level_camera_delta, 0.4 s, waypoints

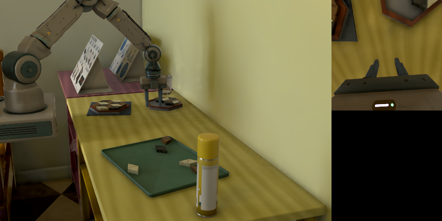R -52 525 1786, 1 100 1, 98 -1 18, 45. Base. Camera 592, 0 30 95, 100 0 0

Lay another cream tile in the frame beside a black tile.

R486501347499504501500 B500500500
